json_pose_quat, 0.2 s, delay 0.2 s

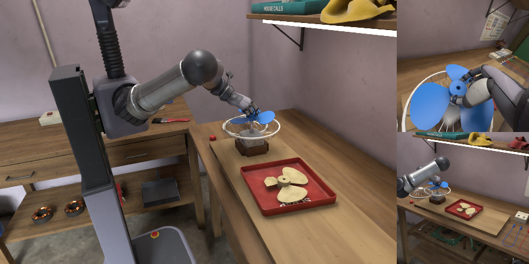R 500 -166 188, 52 18 -83, 33 -94 1, 21, tips 12 15 104, 15 60 106, 5 37 53, -8 36 47. Camera -14 -981 588, 30 85 -44, 92 -38 -9
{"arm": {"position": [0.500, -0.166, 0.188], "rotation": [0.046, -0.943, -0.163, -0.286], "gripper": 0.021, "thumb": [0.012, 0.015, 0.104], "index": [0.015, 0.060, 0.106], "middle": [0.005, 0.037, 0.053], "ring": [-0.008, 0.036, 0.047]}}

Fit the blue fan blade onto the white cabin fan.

{"arm": {"position": [0.501, -0.166, 0.164], "rotation": [0.046, -0.943, -0.163, -0.287], "gripper": 0.006, "thumb": [0.016, 0.041, 0.097], "index": [0.017, 0.034, 0.096], "middle": [0.005, 0.037, 0.054], "ring": [-0.008, 0.035, 0.047]}}
